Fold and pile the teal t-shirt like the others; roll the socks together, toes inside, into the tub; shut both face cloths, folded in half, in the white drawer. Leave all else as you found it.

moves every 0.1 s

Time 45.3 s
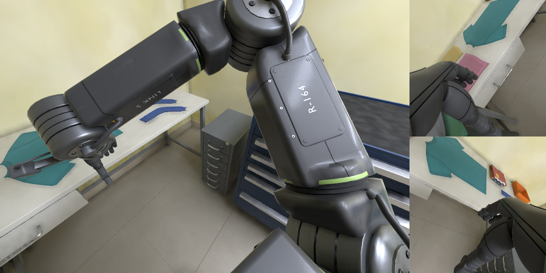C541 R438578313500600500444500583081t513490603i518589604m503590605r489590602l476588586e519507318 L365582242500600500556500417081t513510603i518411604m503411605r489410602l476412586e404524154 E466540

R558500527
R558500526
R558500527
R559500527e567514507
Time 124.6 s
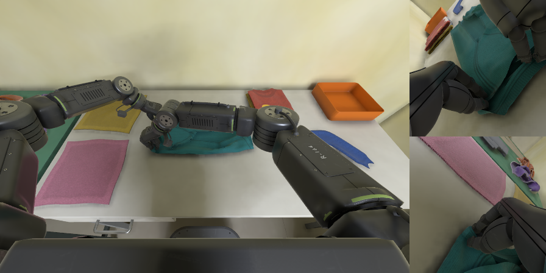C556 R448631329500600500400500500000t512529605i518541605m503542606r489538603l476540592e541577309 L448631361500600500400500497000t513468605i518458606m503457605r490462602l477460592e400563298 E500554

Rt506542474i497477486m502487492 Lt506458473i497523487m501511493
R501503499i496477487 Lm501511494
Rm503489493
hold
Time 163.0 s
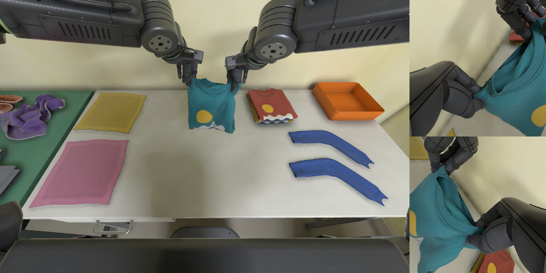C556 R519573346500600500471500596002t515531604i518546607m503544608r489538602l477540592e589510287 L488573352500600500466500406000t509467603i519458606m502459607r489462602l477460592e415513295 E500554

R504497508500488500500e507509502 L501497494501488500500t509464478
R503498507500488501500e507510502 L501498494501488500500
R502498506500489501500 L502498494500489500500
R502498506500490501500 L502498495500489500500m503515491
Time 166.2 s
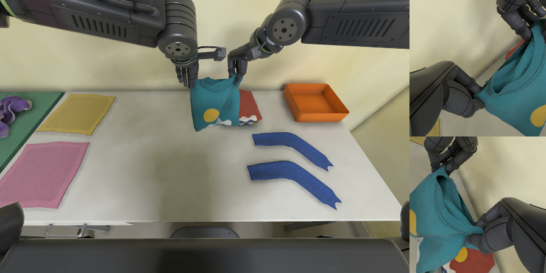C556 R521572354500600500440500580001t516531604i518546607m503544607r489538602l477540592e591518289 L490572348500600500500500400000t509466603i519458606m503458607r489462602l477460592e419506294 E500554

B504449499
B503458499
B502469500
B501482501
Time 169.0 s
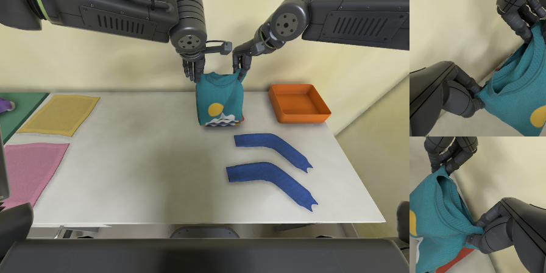C556 R526573361500600500442500582001t516531604i518546607m503544607r489538602l477540592e594520291 L494573357500600500497500400000t509466603i519458606m503458607r489462602l477460592e428509298 E500554

R508502513500501500500 L507503514
R508504513500502500500 L507504515500501500500
R507505513 L506506515
R507507513 L506507515501501500500
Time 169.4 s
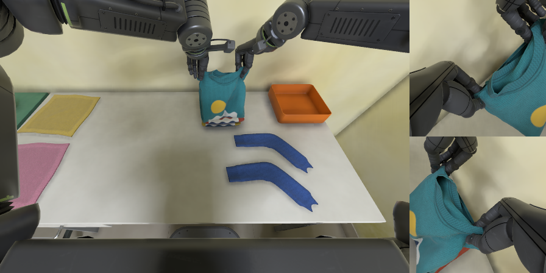C556 R528574366500600500443500582001t516531604i518546607m503544607r489538602l477540592e593522292 L497574362500600500496500400000t509466603i519458606m503458607r489462602l477460592e431512300 E500554

R506509513500501499500 L506509514500502500500e511510508
R506511513 L505510514e511510508
R505512512500502500500 L504512513
R504514512 L503514513500501499500e506517510
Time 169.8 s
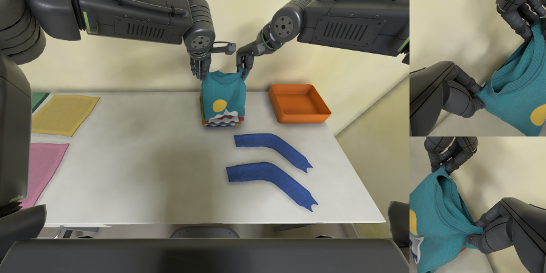C556 R530578370500600500445500583001t516531604i518546607m503544607r489538602l477540592e592525294 L498578367500600499494499400000t509466603i519458606m503458607r489462602l477460592e434515303 E500554

R503516512 L503516513e503523512
R502517512 L502518513
R501518512 L500518513501501500500
R500518513501501499500e490510510 L500518513
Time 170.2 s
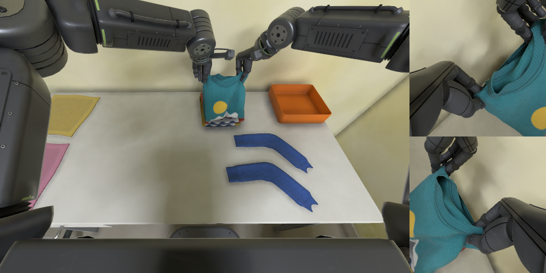C556 R531583374500600499445500584001t516531604i518546607m503544607r489538602l477540592e591529297 L499583371500600499493499400000t509466603i519458606m503458607r489462602l477460592e436522306 E500554

R500516514e489510510 L500516514
R500516514502501500500e488509511 L499515515502500500500
R500514516 L499514516
R499514516503500500500 L499514516503500500500
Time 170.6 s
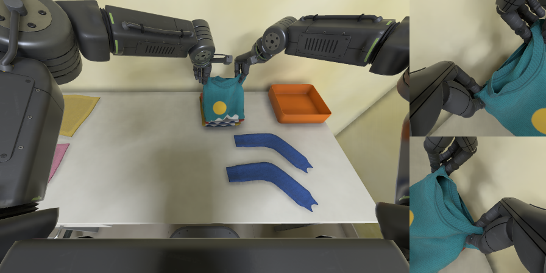C556 R531590380500600501446499584002t516531604i518546607m503544607r489538602l477540592e587531300 L500589377500600501493501400000t509466603i519458606m503458607r489462602l477460592e438526308 E500554

R499513517503500500500 L499513517503500500500e506521507
R499512517503500500500 L499513517503500500500e504523506
R499513516503500500500 L498513516503500500500e505523507
R499513515503500500500 L498514515503500500500
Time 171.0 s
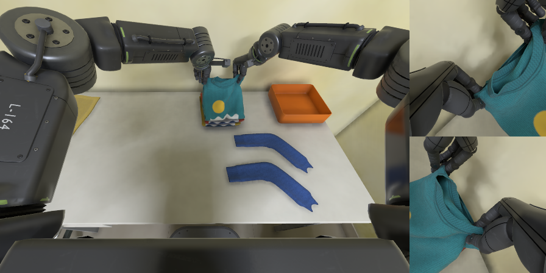C556 R531594386500600504446497584001t516531604i518546607m503544607r489538602l477540592e584535303 L499594383500600504493504400000t509466603i519458606m503458607r489462602l477460592e440533310 E500554

R499514514503500500500 L498514514503500500500
R499515513503500500500 L499515513503500499500
R499515513503500500500 L499515513503500500500
R499516512503500500500 L499516512503500500500
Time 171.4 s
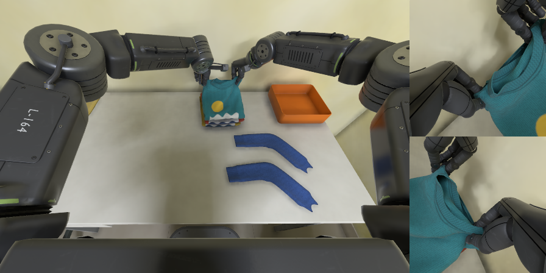C556 R531599391500600507446494584001t516531604i518546607m503544607r489538602l477540592e581540305 L499599388500600507493507400000t509466603i519458606m503458607r489462602l477460592e442538312 E500554

R499516510503500500500 L499517510503500500500
R500516509 L499517509503500500500
R499517507503500500500 L499516507
R499516507 L499516506502500500500
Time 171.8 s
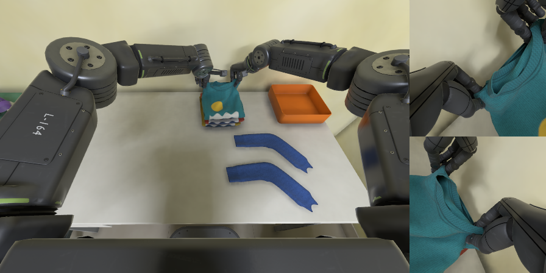C556 R531604394500600509445492583001t516531604i518546607m503544607r489538602l477540592e579545307 L499604391500600509493509401000t509466603i519458606m503458607r489462602l477460592e444543312 E500554

R499516505 L499516505502500500500
R500515505502501500500 L498516505502500500500
R499515503 L498515504502500500500
R499514503502500500500 L499514503502500500500
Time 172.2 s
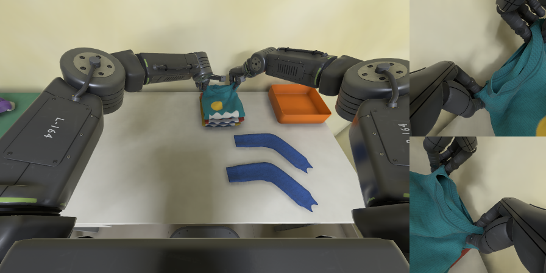C556 R531610396500599511446491584001t516531604i518546607m503544607r489538602l477540592e577549308 L499611393500599511493511401000t509466603i519458606m503458607r490462602l477460592e446547313 E500554

R499513502502500499500 L499513502502500500500
R500512502502500499500 L499512502
R500512501502500500500 L499511501502500500500e502516501
R499511501 L499510501e502513500
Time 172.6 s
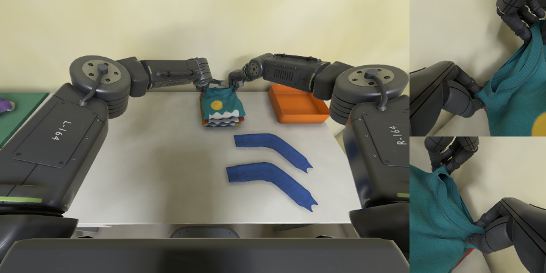C556 R531615398500599513446489583001t516531604i518546607m503544608r489538602l477540592e575552308 L499614395500599513493513401000t509466603i519458606m503458607r489462602l477460592e447550313 E500554

R499509501 L499510500
R499508500501500500500e494504501 L499508501
Re495502501 L499506500
hold
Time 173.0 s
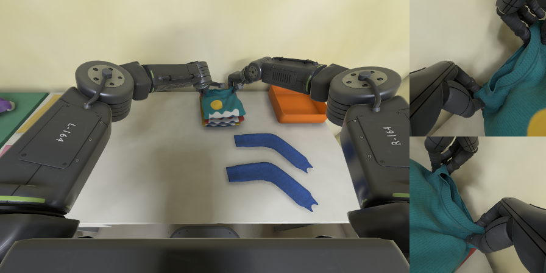C556 R530617398499599514446488583001t516531604i518546607m503544608r489538602l477540592e574553309 L499617395499599513493513401000t509466603i519458606m503458607r490462602l477460592e448553313 E500554

hold
hold
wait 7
R499500499t502535480i497475488m501486492r500502500l499501501 L499499500501500499500t508468481i496522488m502513492r500498501l499498500
R499500500t499518492i499490496m500499497r500507500l498510502 L499499501t506484493i498506496m501499497r499489502l498492501
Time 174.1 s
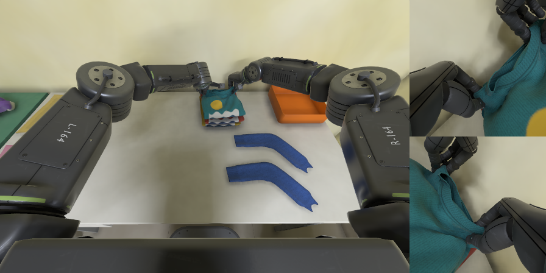C556 R530617398500599514446488583002t516531604i518546607m504545608r489539602l476541592e574553309 L499617396500599514493514401000t509466603i519457606m503458607r489461602l476460592e448553313 E500554

R499499500t497493500i500510500m500516500r498519501l498520501 L499499502t504509501i499486501m500482500r499476502l498478501
R499499501t496481501i499517499m499517498r499523500l501525499 L499499502t504522502i499480500m501477499r499478500l500477500
Rt496478501i499519498m500516498r500517500 L499499502t504526502i498481499m501480498r501485499
R498498500t498482500i499514498m500511498r502509499 L500498502i499485498m501490498r501493498l501492499
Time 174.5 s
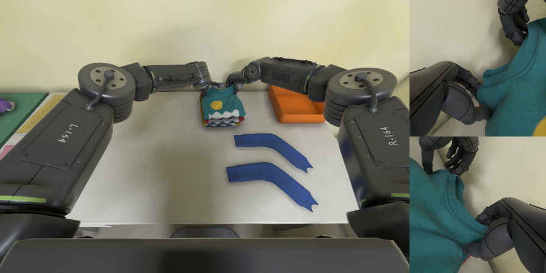C556 R530617399500599514446488583035t512515605i518564606m503562606r489561603l476565592e573554309 L499617397500599514493514401036t513485605i517438606m504435606r489438603l476437592e448554313 E500554

R498498500t500494500i500505499m500505499r501506499 L500498502t500507500i500493499m500497499r501495499l501495499
R498498500 L500498502t500501500i500498500
R499498500t501502500r500503500 L499499502t500498500
R499498500i500499500 L499499502l501499500
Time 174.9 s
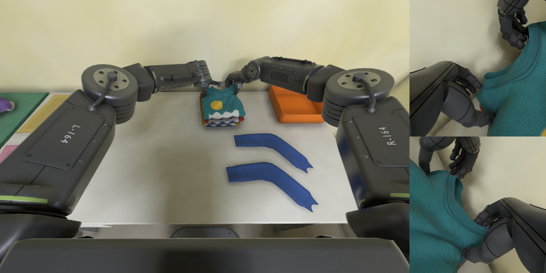C556 R530617400500599514446488583041t513512605i518566605m503566605r489565602l476567592e573554309 L499617398500599514493514401042t513488604i517434605m503434605r490434602l476433592e450554313 E500554

R498498500t500501500 L499499502i500501500
R498499500 L499499502
L499499501
R499499499
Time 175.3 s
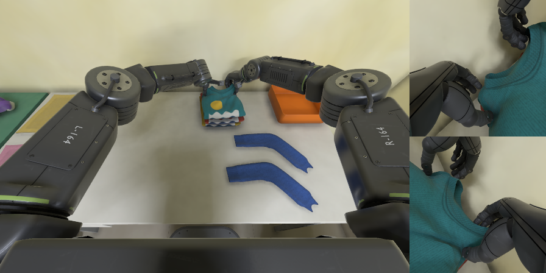C556 R530617400500599514446488583040t513513605i518566605m503566605r490566602l476567592e572555310 L499617399500599514493514401040t513487604i517435605m503434605r490434602l477433592e451555313 E500554

hold
hold
hold
hold
hold
R499498498
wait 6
R500491497 L499493498
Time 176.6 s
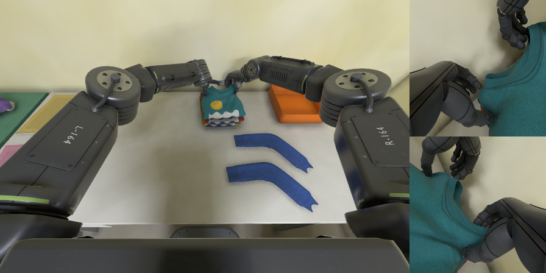C556 R530617400500599514446488583040t513513605i518566605m503566605r490566602l476567592e572555310 L499617399500599514493514401040t513487604i517435605m503434605r490434602l477433592e451555313 E500554

R500482497 L499486498
R501474497 L499480498
R501470496 L498477498
R503470494500503501500 L497475496500499500500
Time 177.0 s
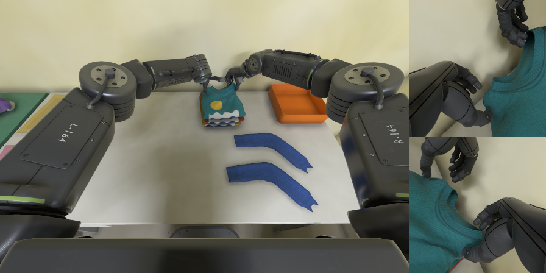C556 R530610400500599514446488583040t513513605i518566605m503566605r490566602l476567592e574551309 L499612399500599514493514401040t513487604i517435605m503434605r490434602l477433592e449552313 E500554

R505470491500506501500 L495476494
R508472488500509502500 L493476491500498500500
R511475484500510502500e514469491 L491478488500498500500
R513479481500510502500e516471489 L489480485500498500500
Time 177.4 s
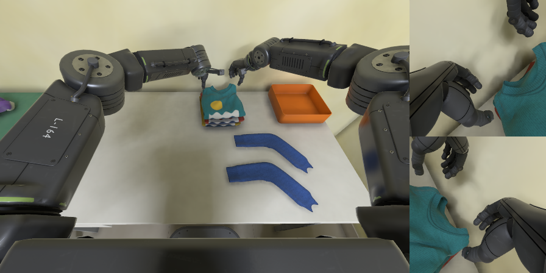C556 R532601397499599514453487587040t513513605i518566605m503566605r490566602l476567592e578542306 L497604397500599514494514401040t513487604i517435605m503434605r490434602l477433592e445547313 E500554

R515483478499510502500e520477487 L487483483500498500500e481481497
R516487476499510503500e524487486 L485484481500498499500
R518489476499510503500e527493484 L485486479500498499500
R518491476499509502500e527498484 L484488479499498499500
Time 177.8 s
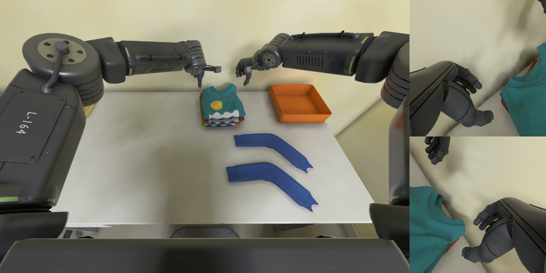C556 R538596390498599514464486592040t513513605i518566605m503566605r490566602l476567592e586535301 L493599392500599515497515401040t513487604i517435605m503434605r490434602l477433592e437540312 E500554

R517492476499508502500 L485490480499498500500
R515494478500508502500 L485491481499498500500
R513495481500507502500 L487493483500498500500
R509497486 L491494488
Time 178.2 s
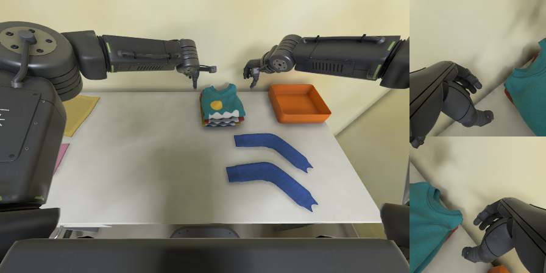C556 R543594383496599514473485595040t513513605i518566605m503566605r490566602l476567592e594534296 L488596386500599514499514401040t513487604i517435605m503434605r490434602l477433592e430536310 E500554

hold
hold
hold
hold
hold
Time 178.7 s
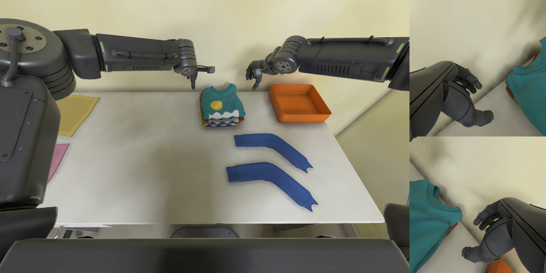C556 R544594381496599514474486596040t513513605i518566605m503566605r490566602l476567592e596534295 L487596384500599514500514401040t513487604i517435605m503434605r490434602l477433592e428535309 E500554

Rt504502500i500503500
Rt525515498i501514500m500510502r500504501l500501500
Rt542533488i503538490m500533500r499514500l498508499
Rt541550473i504546481m500551490r498534496l495516496
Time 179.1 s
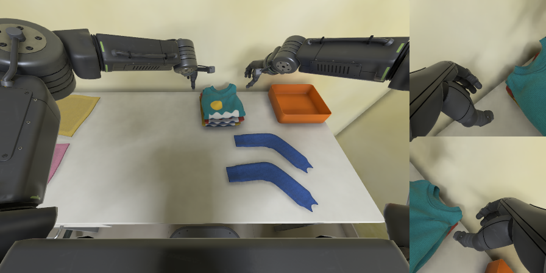C556 R544594381496599514474486596043t544531601i519589602m503585608r489574603l475571591e596534295 L487596384500599514500514401040t513487604i517435605m503434605r490434602l477433592e428535309 E500554

Rt518557463i504539479m501550480r497544486l492527487
Rt497547466m501532481r497540481l493525485
Rt487528480i501509491l495518487
Rt492510492i500502497m500505495r499510490
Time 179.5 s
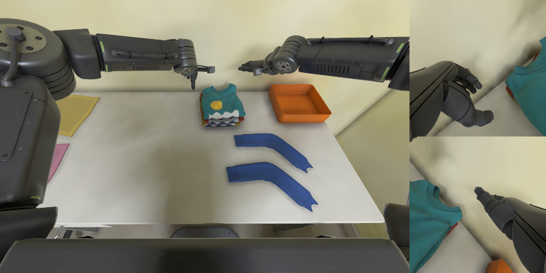C556 R544594381496599514474486596026t551585563i522619583m504627588r486619585l468599576e596534295 L487596384500599514500514401040t513487604i517435605m503434605r490434602l477433592e428535309 E500554

Rt493504500i500502497m500503497r499504495l499505495
R496501500501501500500t496502500i500501499m500502498l499503496 L499500497
R491503501502502500500 L498500495499500500500
R484506502504503500500 L496500492
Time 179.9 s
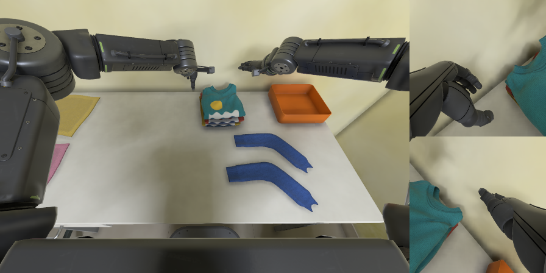C556 R543595382496599515476485596025t547587563i522621581m504629585r485622582l467603572e595534295 L487596384500599514500514401040t513487604i517435605m503434605r490434602l477433592e428535309 E500554

R480508503505504501500 L495500489498500500500
R477510503506504501500t501500500 L494499487
R476511503506505501500 L494499486498500500500
R476513504506505501500 L493500486498500500500
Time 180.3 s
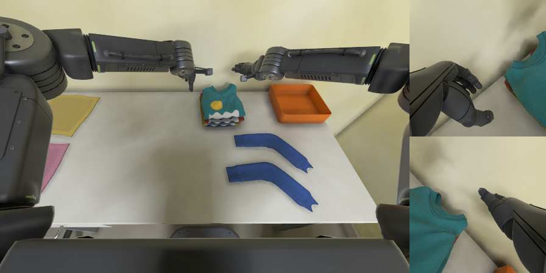C556 R536598384496598521481479596025t548587563i522620582m504629585r485622582l466603572e592537298 L485596380500599512500512401040t513487604i517435605m503434605r490434602l477433592e425534308 E500554

R476515504506505501500t498501500 L493500485498500500500
R478518504507505502500t497501500 L492500484497500500500
R480520503507505502500e484518512 L492500483
R482522502507505501500e485520511 L493500482497500500500e490495495
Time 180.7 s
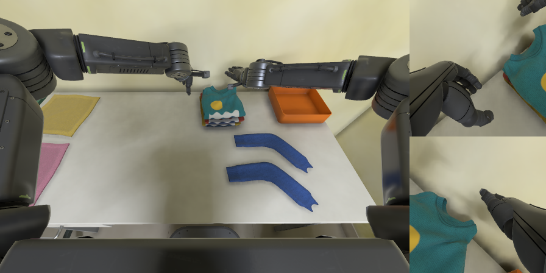C556 R530603385496596527486473595024t545588563i522620582m504629585r485622582l466603572e588542302 L483596376500600510500510400040t513487604i517435605m503434605r490434602l477433592e422534307 E500554

R484524502505504501500t501500500 L492500482e490495495
R487525501504503500500 L492500482497500500500e490495495
R489527501503502500500 L492501482497500500500e490497495
R492526500502502500500t501500500 L492500482497500500500
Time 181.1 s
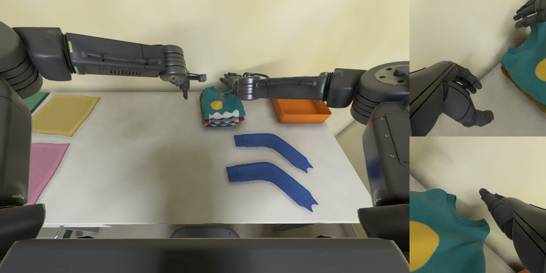C556 R525613387497595532490467594025t546587563i522620582m504629585r485622582l466603572e583549305 L480596369500600507500507400040t513487604i517435605m503434605r490434602l477433592e418532305 E500554

R493525500502502500500 L492500482497500500500
R495522500 L492500483
R496519499 L493500483497500500500
R498517499t499500500 L493500484
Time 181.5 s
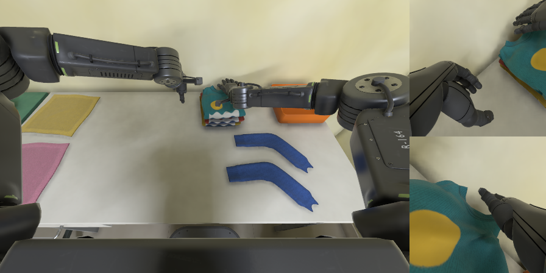C556 R523620387497594534491466594025t548587563i522620582m504629585r485622582l466603572e581555307 L478596364500600504500504400040t513487604i517435605m503434605r490434602l477433592e414531303 E500554

R500515499t499501500 L493500484497500500500
R501515499t500501500 L494500485
R500515499 L494500487498500500500
R500515499e495511501 L495500488498500500500
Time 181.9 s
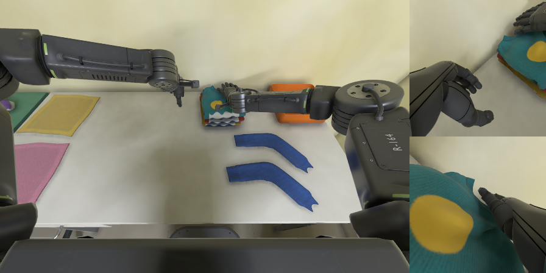C556 R523625387497594534491466594026t548587562i522620582m504629585r485622582l466603572e580559307 L476596359500600502500502400040t513487604i517435605m503434605r490434602l477433592e411530302 E500554

R500515499t498501500e493509502 L495500489
R500512499t499501500 L496500491
Rt498501500
R500503499t501500500
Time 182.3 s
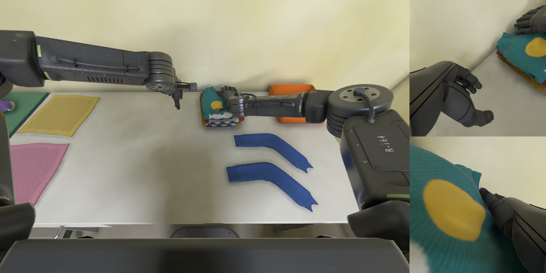C556 R523629387497594534491466594025t547588562i522620582m504629585r485622581l466603572e579561307 L475597357500600501500501400040t513487604i517435605m503434605r490434602l477433592e409530300 E500554

hold
Rt501500500
Rt498500500
hold
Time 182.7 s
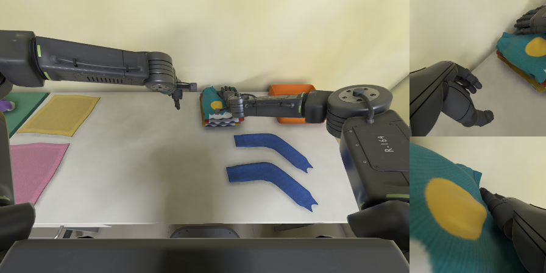C556 R523630387497594534491466594025t547587562i522620582m504629585r485622581l466603571e578561307 L475597357500600500500500400040t513487604i517435605m503434605r490434602l477433592e409530300 E500554

Rt499500500
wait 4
R501499500 L501499499
hold
hold
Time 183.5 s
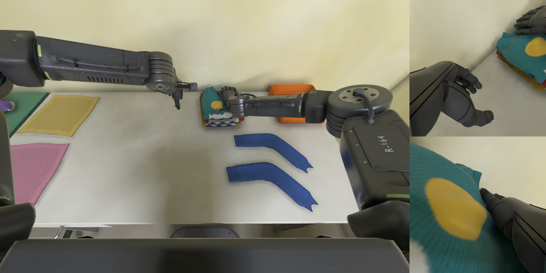C556 R523630387497594534491466594025t546587562i522620582m504629585r485622581l466603571e578561307 L475597357500600500500500400040t513487604i517435605m503434605r490434602l477433592e409530301 E500554

hold
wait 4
R500490499
R500481499
R501472498
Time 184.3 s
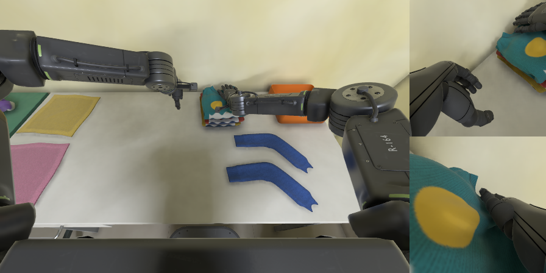C556 R523626387497594534491466594025t546587562i522620582m504629585r485622581l466603571e579560307 L475597357500600500500500400040t513487604i517435605m503434605r490434602l477433592e409530301 E500554

R502469497
R505468494499498500500e511476497
R508468492498495500500
R511470489497493500500
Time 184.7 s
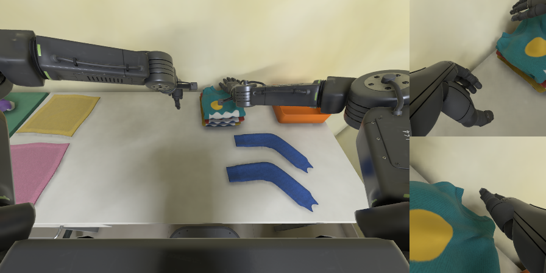C556 R525616386496594533489467594025t546587562i522620582m504629585r485622581l466603572e583553306 L475597357500600500500500400040t513487604i517435605m503434605r490434602l477433592e409530300 E500554

R514473487496492499500
R517477483495492499500
R520480481495491499500
R522484479495491499500 L500500499
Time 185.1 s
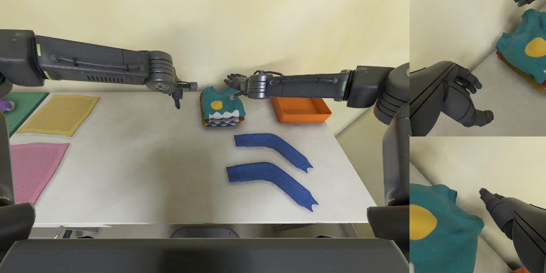C556 R530608380495596528479472594025t546587562i522620582m504629585r485622581l466603571e590545301 L475597357500600500500500400040t513487604i517435605m503434605r490434602l477433592e409530301 E500554

R523486478495492499500e522479482
R524489477496492499500
R523491478496493499500
R522493479496493499500e521492481
